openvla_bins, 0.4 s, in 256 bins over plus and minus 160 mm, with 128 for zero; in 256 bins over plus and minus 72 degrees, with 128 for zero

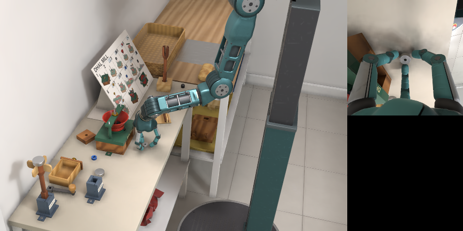R -121 120 1907, -4 81 58, 51 52 -69, 36, tips 0 -26 152, 23 13 152, -23 13 152. Base. Camera 1229, 4 -81 -58

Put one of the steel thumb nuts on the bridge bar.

128 128 128 128 128 128 44 128 131 128 124 127 128 132 127 128 128 128 128
